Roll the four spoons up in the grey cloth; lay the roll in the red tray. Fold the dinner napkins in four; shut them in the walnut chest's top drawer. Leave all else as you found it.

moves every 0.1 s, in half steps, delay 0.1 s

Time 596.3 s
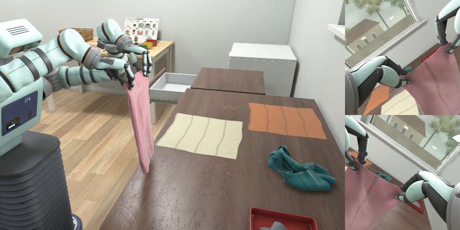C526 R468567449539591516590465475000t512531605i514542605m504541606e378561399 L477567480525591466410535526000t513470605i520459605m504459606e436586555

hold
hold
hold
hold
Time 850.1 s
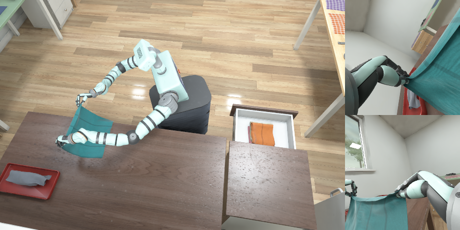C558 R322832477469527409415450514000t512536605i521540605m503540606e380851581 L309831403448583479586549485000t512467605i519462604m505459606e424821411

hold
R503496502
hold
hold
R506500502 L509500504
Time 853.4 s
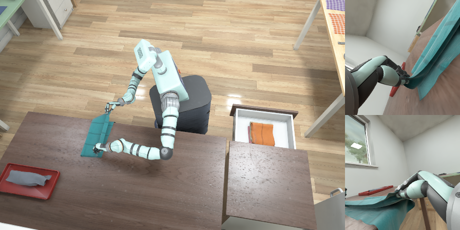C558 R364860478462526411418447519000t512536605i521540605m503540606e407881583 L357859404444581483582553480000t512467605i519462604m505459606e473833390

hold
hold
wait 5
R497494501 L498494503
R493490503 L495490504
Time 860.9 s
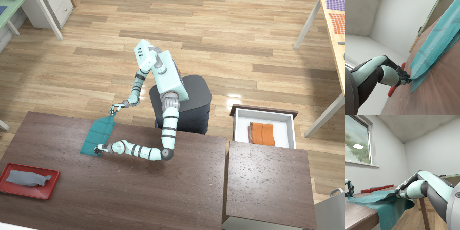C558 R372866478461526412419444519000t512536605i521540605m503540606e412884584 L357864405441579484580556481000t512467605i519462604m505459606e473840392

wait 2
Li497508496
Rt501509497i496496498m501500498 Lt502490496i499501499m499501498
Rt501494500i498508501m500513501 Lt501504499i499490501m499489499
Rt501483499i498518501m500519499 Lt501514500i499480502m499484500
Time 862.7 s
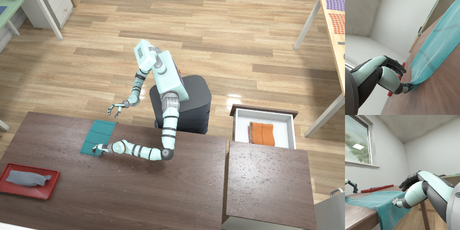C558 R372866478461526412419444519030t513518605i518561605m504561605e412884584 L357864405441579484580556481030t513482604i518439605m504440605e474840392

hold
R504496505 L503496502
R506496509 L509496501
R508496513 L514494500
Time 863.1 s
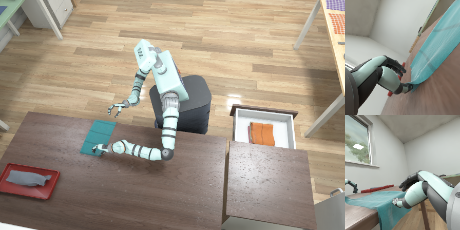C558 R372866478461526412419444519030t513518605i518561605m504561605e413884585 L357864405441579484580556481030t513482604i518439605m504440605e474840392

R512496515 L517494499499500497500
R514498519 L522496500
R515498521 L522496500
R515494521 L523490498499500497500
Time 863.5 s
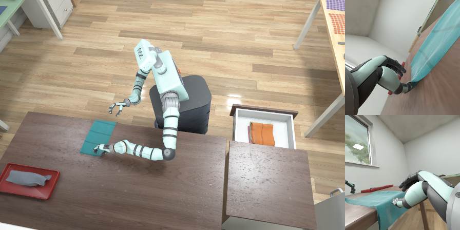C558 R374866481461526412419444519030t513518605i518561605m504561605e414885587 L361864405442580484581555481030t513482604i518439605m504440605e477838391

R514492523503500499500 L522486500
R511488526506498499500 L521478501502500494500
R508480529507498497500e489492524 L519468503502500489500
R504474534508500495500e486488525 L517458504501500487500
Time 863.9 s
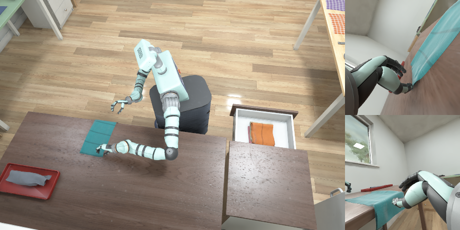C558 R377864486461528412419444518030t513518605i518561605m504561605e416885592 L365862404444581484583553481030t513482604i518439605m504440605e480833390

R503472535510500495500e486488525 L516454505501500487500
R502472534513500494500e486486522 L515454510501500487500
R497474534515500495500e483484520 L514460516503498488500
R488476533518502498500e476480518 L508464529506496494500
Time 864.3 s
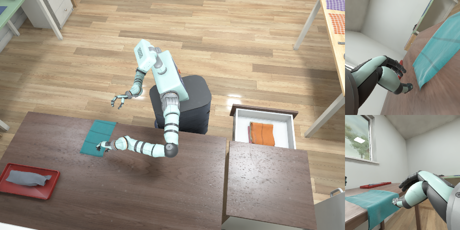C558 R377859494463537415417446513030t513518605i518561605m504561605e413882598 L368853405453587485588545482030t513482604i518439605m504440605e481817388

R480478530522504500500e470478514 L502472544508494498500
R473480528523504501500 L497478556509492501500
R467482529525504502500 L495480563508492503500
R467482529526504500500 L494482565508490503500
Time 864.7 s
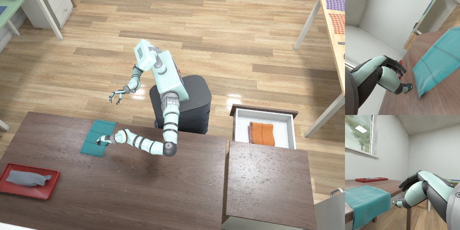C558 R373856500462550422416446506030t513518605i518561605m504561605e407877601 L369848414456589488589543488030t513482604i518439605m504440605e478817388

R469480530526504500500 L494482565509490504500
R470480528527504503500e464466508 L495482566509490504500
R469482530527504503500e464464508 L495484566509490504500
R467482529526506500500e468464505 L494484565509492504500
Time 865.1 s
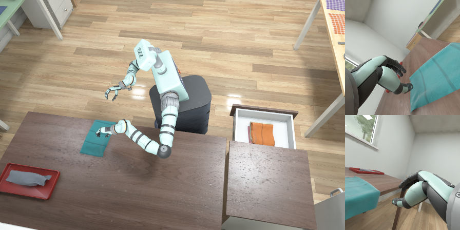C558 R365853507459564435417444497030t513518605i518561605m504561605e400870603 L367844428454589491589546498030t513482604i518439605m504440605e469826390

R467482529526506500500 L494482565508492505500
R468482527526504500500 L495482563508490505500
R468484527526504500500 L495484563509490504500
R467482529528504501500 L494482565509490504500
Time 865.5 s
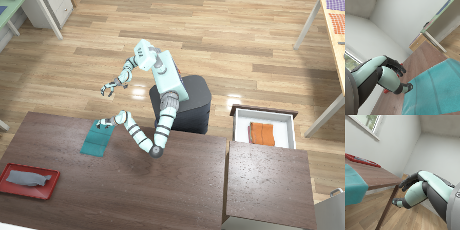C558 R358850513457576451417446489030t513518605i518561605m504561605e393863605 L366841442452587494587549508030t513482604i518439605m504440605e456834394

R468482527525504502500 L495484563509490504500
R471484526525504502500 L496484562508492503500e436516537
R473486523523504501500 L497484556508492503500e443510537
R480488516516504501500 L497488541506494502500
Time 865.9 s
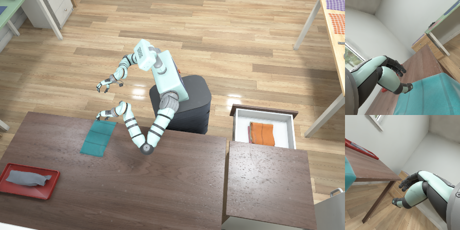C558 R350847520455584468417448480030t513518605i518561605m504561605e389856605 L364838456450587496585550518030t513482604i518439605m504440605e442839402

R489490510509502501500 L500492526503496502500
R497494505504500500500 L501494513
R501496503503500499500
hold
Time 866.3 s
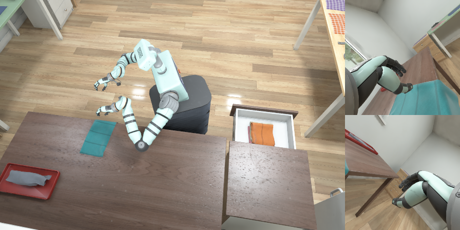C558 R347846523455586476417450477030t513518605i518561605m504561605e387852606 L363837462449586497583550523030t513482604i518439605m504440605e435840407

R503496499
hold
hold
R503498499 L503498499
R504498498
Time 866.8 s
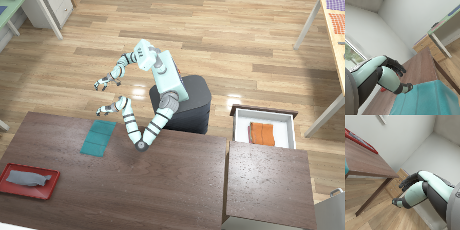C558 R347846523455586477416450477030t513518605i518561605m504561605e386852605 L363837462449586497584550522030t513482604i518439605m504440605e435840407

L503498499
hold
hold
hold
B500496504
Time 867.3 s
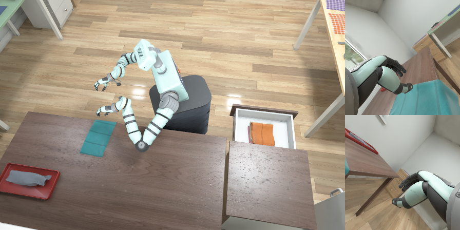C558 R347846522455586477416450477030t513518605i518561605m504561605e386853605 L363837462449586497584550522030t513482604i518439605m504440605e435840406

B500490510
L501496503 B500483518
B500476525
B501469532
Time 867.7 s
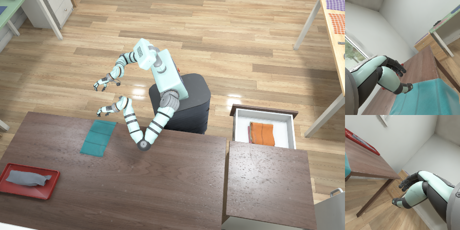C558 R346846521456586475417450474030t513518605i518561605m504561605e383853606 L365837461449586495583550526030t513482604i518439605m504440605e438840409

B501463538
B502457544
B502452550
B502447556
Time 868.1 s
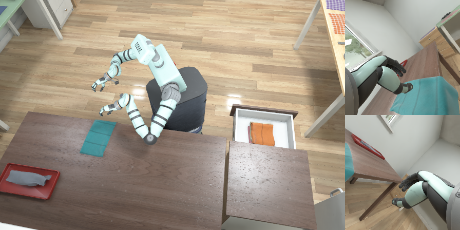C558 R343846520459586470421450464030t513518605i518561605m504561605e370853608 L368837463450586489579550536030t513482604i518439605m504440605e447840419

B503442561
B504438564
B504436567
B504433570
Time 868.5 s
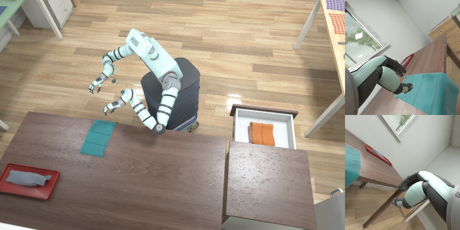C558 R338846517466586463430450449030t513518605i518561605m504561605e349853608 L374837466453586480570550550030t513482604i518439605m504440605e460840436

B504431572
B504430574
B505429574
B505429573
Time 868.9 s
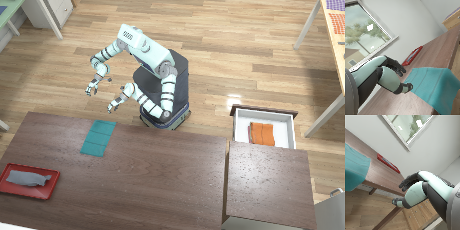C558 R334846511475586456443450435030t513518605i518561605m504561605e324853603 L380837470459586470557550565030t513482604i518439605m504440605e470840460

B504430573
B504433571
B504435569
B504438565
